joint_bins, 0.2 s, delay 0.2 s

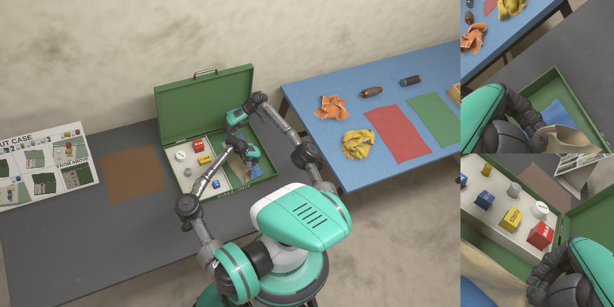R joints 85 27 -58 38 -79 84 108, 652 -202 97, 1 7 -100, 19 98 7, 0, tips 16 44 122, 21 57 125, 4 54 125, -12 51 122, -28 53 110. L joints 88 3 -78 73 94 -70 -31, 460 -172 100, 0 7 -100, 12 99 7, 0, tips 16 -44 122, 21 -58 125, 4 -57 124, -13 -53 122, -28 -55 109. Torso joints 238. Base. Camera -195 556 1637, 41 -37 -83, -53 -84 12

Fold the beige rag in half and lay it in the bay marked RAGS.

124 130 131 119 132 130 115 0 128 128 128 128 128 128 128 128 128 128 128 128 128 128 128 135 114 113 113 136 135 127 0 128 128 128 128 128 128 128 128 128 128 128 128 128 128 128 128 128 128 128
